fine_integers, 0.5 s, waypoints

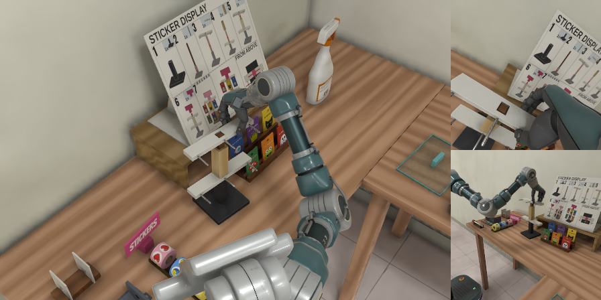R 424 -615 290, 5 9 -99, 95 -31 2, 32, tips 15 22 124, 23 69 126, 7 69 125, -10 42 56, -22 42 51. Base. Camera -68 234 1209, 36 -59 -72, -86 -51 -1
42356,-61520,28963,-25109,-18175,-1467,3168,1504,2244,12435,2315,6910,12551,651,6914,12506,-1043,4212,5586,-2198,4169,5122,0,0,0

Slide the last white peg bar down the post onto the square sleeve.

42356,-61520,25963,-25114,-18172,-1391,1708,1811,5266,11429,2148,5365,12126,578,5429,11976,-1066,4238,5560,-2158,4165,5116,1,-47,2
